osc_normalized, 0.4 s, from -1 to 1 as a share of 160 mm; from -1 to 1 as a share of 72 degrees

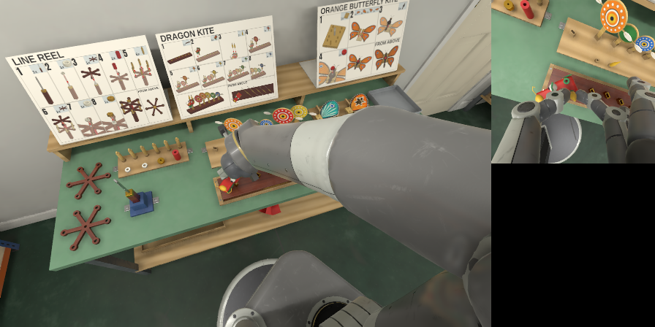R 247 444 176, 21 34 -92, 95 -31 10, 6, tips 0 -16 175, 30 99 175, 0 13 178, -30 99 175. Base. Head 40 59. Camera -8 200 783, 39 33 -86, 64 -77 0

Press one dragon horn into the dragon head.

[0.005, -0.004, -0.043, 0.000, 0.000, 0.000, 1.00, 0.000, 0.000, 0.000, 0.000, 0.000, 0.000, 0.000, 0.000, 0.000, 0.000, 0.000, 0.000, 0.000, 0.000, 0.000, 0.000, 0.000]
